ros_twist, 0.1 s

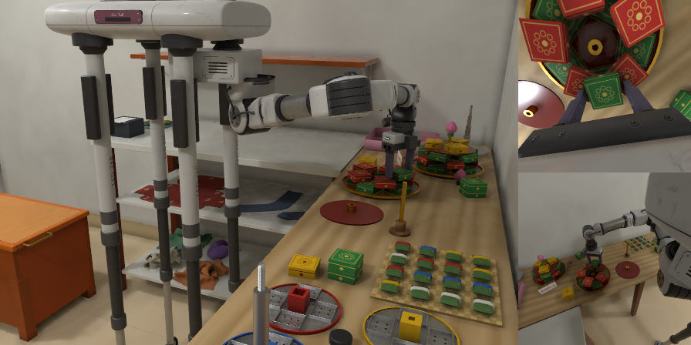R 649 149 73, 1 0 -100, 67 75 0, 67. Base. Camera 654 -1218 479, -29 91 -30, 95 31 1

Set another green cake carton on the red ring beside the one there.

twist: {linear: {x: -0.002, y: -0.011, z: 0.060}, angular: {x: 0.00, y: 0.00, z: 0.00}}
gripper: {position: 0.067}
cmd_vel: {linear: {x: 0.000, y: 0.000}, angular: {z: 0.00}}
